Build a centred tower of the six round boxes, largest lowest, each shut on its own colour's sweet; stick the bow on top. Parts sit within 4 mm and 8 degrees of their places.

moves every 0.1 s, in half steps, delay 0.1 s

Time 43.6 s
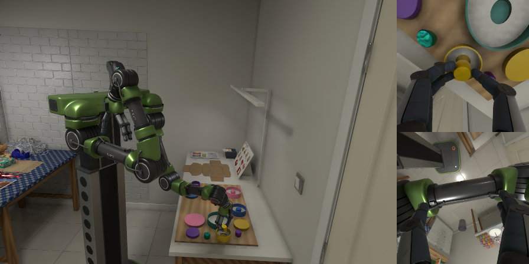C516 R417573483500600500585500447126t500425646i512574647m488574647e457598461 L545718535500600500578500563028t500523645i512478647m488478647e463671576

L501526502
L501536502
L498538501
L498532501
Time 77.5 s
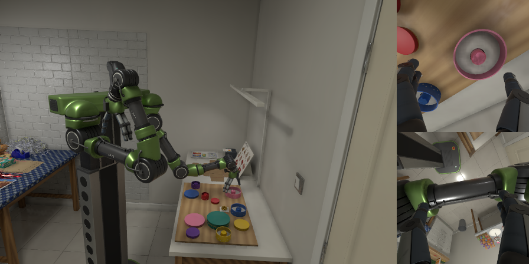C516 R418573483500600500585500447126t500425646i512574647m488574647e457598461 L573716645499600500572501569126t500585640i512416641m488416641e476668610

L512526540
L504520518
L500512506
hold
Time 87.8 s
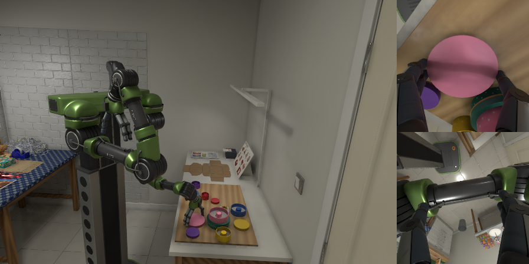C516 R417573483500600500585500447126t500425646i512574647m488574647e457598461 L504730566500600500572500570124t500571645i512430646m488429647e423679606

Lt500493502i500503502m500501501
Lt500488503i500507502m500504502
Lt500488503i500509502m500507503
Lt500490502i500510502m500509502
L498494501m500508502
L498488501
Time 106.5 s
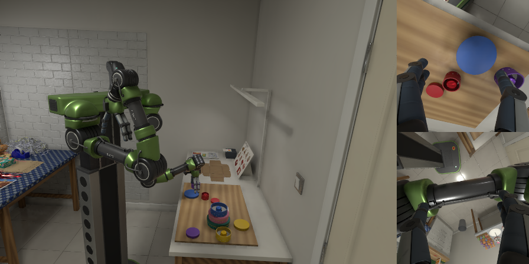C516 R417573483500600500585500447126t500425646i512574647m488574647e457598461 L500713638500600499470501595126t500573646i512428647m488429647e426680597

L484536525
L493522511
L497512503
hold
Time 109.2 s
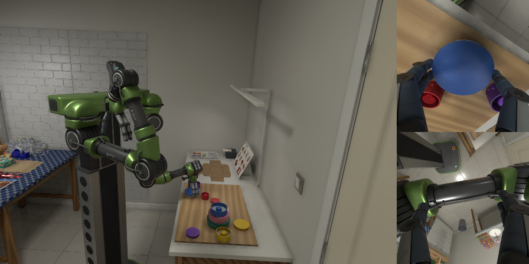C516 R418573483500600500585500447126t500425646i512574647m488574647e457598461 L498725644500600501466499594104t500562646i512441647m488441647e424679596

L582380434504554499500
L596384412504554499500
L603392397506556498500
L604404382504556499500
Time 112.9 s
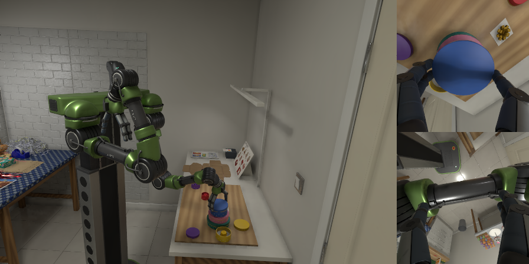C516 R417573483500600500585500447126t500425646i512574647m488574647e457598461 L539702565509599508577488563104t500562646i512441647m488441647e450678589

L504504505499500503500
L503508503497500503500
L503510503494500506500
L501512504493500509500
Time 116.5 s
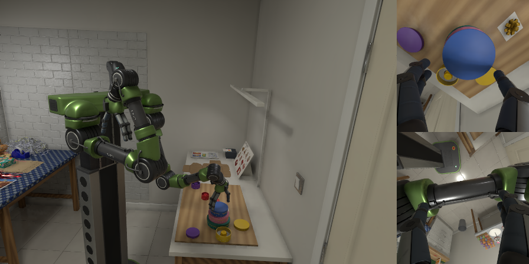C516 R417573483500600500585500447126t500425646i512574647m488574647e457598461 L541697558500600501578499563119t500568645i512432647m488433647e457675585

L515556401
L512574410
L512584421
L506586440
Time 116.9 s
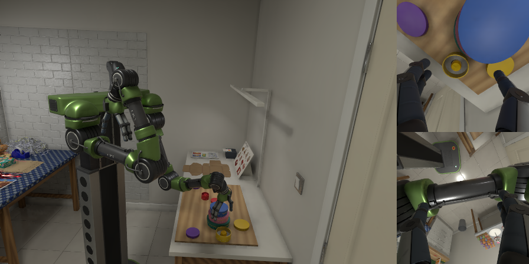C516 R418573483500600500585500447126t500425646i512574647m488574647e457598461 L544703544500600501578500563119t500568645i512432647m488433647e462673579

L505580460
L501564478
L499546492
L499526498
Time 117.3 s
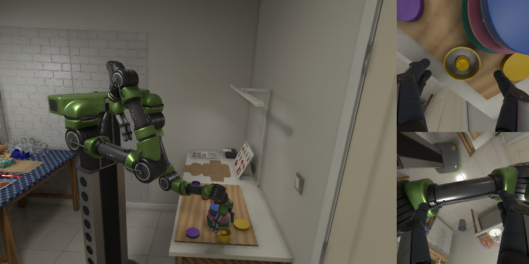C516 R418573483500600500585500448126t500425646i512574647m488574647e457598461 L545717535499600501578500563119t500568645i512432647m488433647e463671576

hold
hold
hold
hold
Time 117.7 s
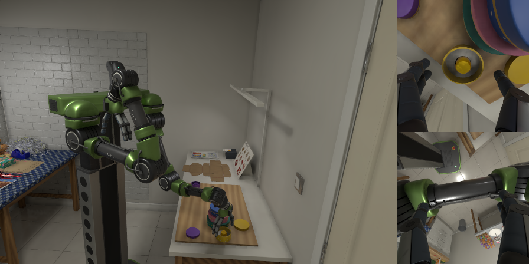C516 R417573483500600500585500447126t500425646i512574647m488574647e457598461 L545720534500600500578500563119t500568645i512432647m488433647e463671576

L499504503t500496500i500504500m500504500
L501508502t500495500i500505500m500505500
L501514502t500495500m500505500
L500518500t500495500i500504500m500505500
L498522501t500495500i500504500m500505500
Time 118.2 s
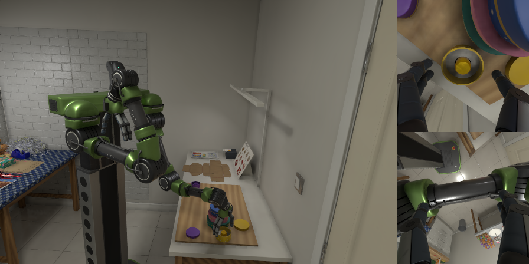C516 R417573483500600500585500447126t500425646i512574647m488574647e457598461 L545721535500600500578500563111t500564646i512437647m488437647e463671576

L498524501t500495500i500504500m500505500
L498522501t500495500i500504500m500505500
L498520501t500495500i500504500m500505500
L499514503t500495500i500504500m500505500
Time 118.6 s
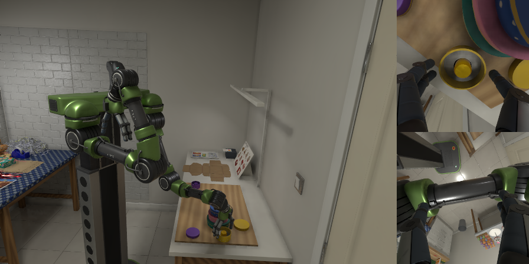C516 R417573483500600500585500447126t500425646i512574647m488574647e457598461 L545725534500600500578500563099t500558646i512441647m488443647e463672576

L499510503t500495500i500504500m500505500
Lt500495500i500505500m500505500
L498502501t500495500i500505500m500505500
Lt500495500i500505500m500505500
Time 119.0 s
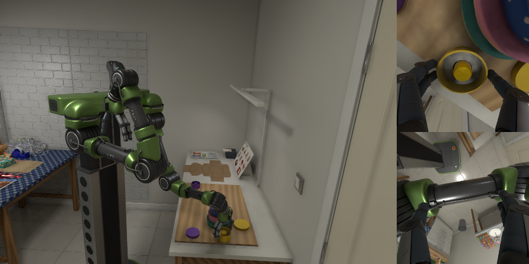C516 R417573483500600500585500447126t500425646i512574647m488574647e457598461 L545727535500600500578500563088t500552645i512446647m488449646e463672576

Lt500499500i500505500m500505500
Li500505500m500501500
Li500505500
Lt500496500i500501500m500503500
R498490501e500494500 L499488503t500492500i500503500m500506500e502488499
R498472501e500478500 L499472503t500488500i500505500m500508500e502472499
R496452501e500456500 L498452501i500506500e502456499
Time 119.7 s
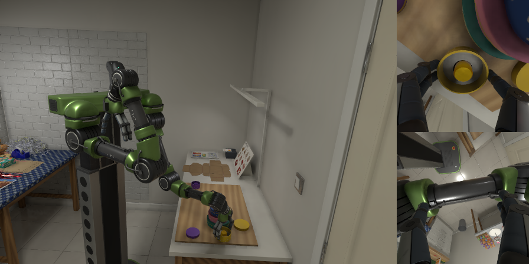C516 R417573483500600500585500447126t500425646i512574647m488574647e457598461 L545727534500600500578500563082t500550645i512451647m488451646e463671576

R496438501e500442500 L498436501i500508500m500509500e502446499
R497432503e500438500 L498432501e504442499
R497436503e500440500 L498434501e504440499
R499446503e498452501 L498446501e504440499
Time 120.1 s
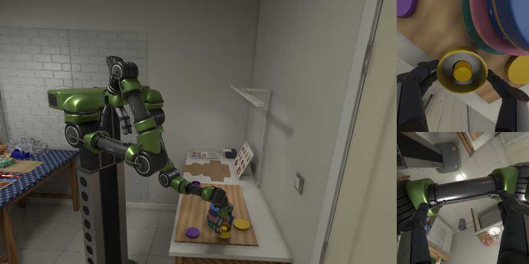C516 R417566483500600500585500448126t500425646i512574647m488574647e457590461 L545721535500600500578500563080t500548645i512451647m488451646e463665576

R498466501e498470501 L498464501e502452499
hold
hold
hold
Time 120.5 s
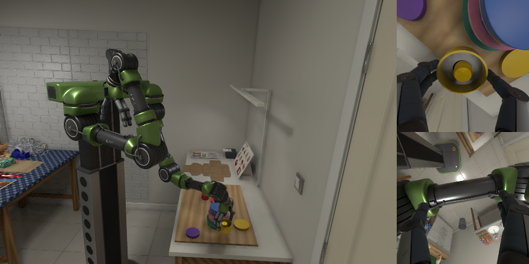C516 R418559483500600500585500448126t500425646i512574647m488574647e457584461 L545713534500600500578500563080t500548645i512451647m488451646e463657576

hold
L499482503499494498500
L499464503499490498500
L498430507500482500500
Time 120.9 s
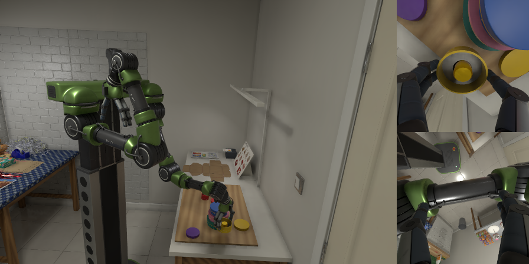C516 R418558483500600500585500448126t500425646i512574647m488574647e457583461 L545712535500600500577500564080t500548645i512451647m488451646e463657576

L496398512500474500500
L494366530500470500500
L491354552500468500500
L484372591500468500500
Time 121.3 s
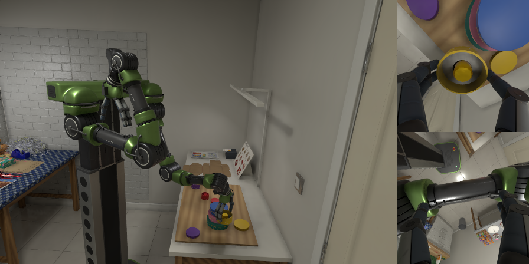C516 R418558483500600500585500447126t500425646i512574647m488574647e457583461 L545697537501600500568500573080t500548645i512451647m488451646e464656575

R497498503 L479410623501466502500
L473466637501466502500
L475514630501466502500
L480548603501472502500
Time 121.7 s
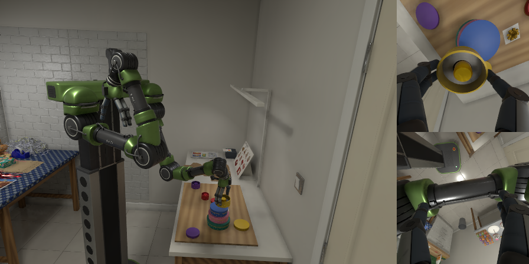C516 R418558483500600500585500448126t500425646i512574647m488574647e457583461 L542684554500600499555500584080t500548645i512451647m488451646e463658580

L485562571500478500500
L491554539502486499500
L494542519502492499500
L496524508
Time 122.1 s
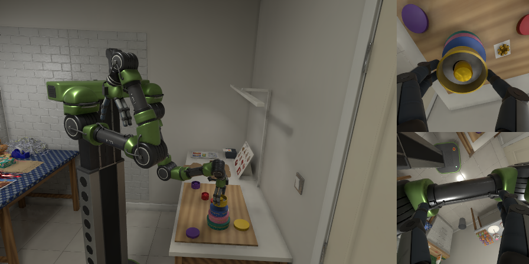C516 R418558483500600500585500447126t500425646i512574647m488574647e457583461 L540693565500600500545500589080t500548645i512451647m488451646e458660586

hold
hold
hold
hold
L498508501
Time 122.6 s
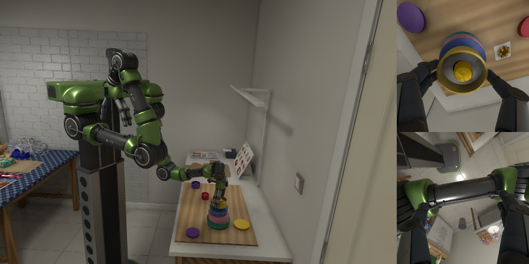C516 R418558483500600500585500447126t500425646i512574647m488574647e457583461 L540695565500600500544500590080t500548645i512451647m488451646e457661587

L498516501499500498500
L496520501
L496516501
hold
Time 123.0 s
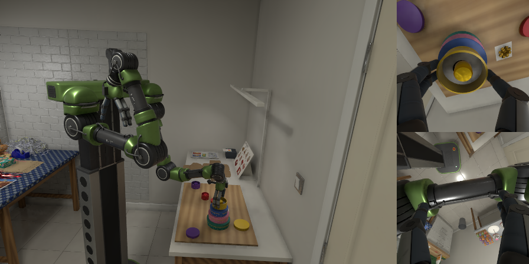C516 R418558483500600500585500447126t500425646i512574647m488574647e457583461 L540697565501600500544500590080t500548645i512451647m488451646e457661587

L498504501
hold
hold
hold
hold
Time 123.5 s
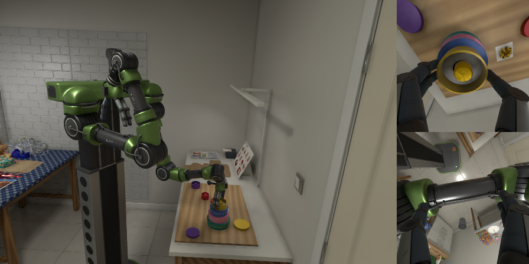C516 R418558483500600500585500447126t500425646i512574647m488574647e457583461 L540698565501600500544500590080t500548645i512451647m488451646e456661587

Lt500495500i500504500m500505500
Lt500501500i500500501m500500501
Lt500502500i500498500m500498500
Lt500503500i500497500m500497500
Lt500503500i500496500m500496500
Lt500508500i500493500m500493500
Lt500514500i500487500m500487500
Lt500512500
Lm500493500
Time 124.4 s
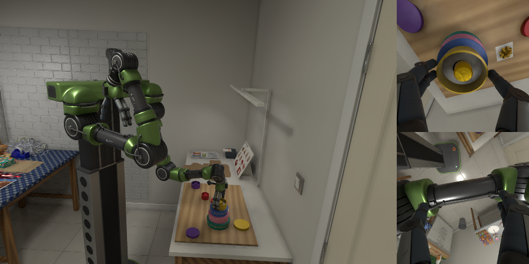C516 R418558483500600500585500447126t500425646i512574647m488574647e457583461 L540698565501600500544500590098t500558646i512443647m488443647e456661587

hold
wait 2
L498496501
L498494501
L498482501500502500500
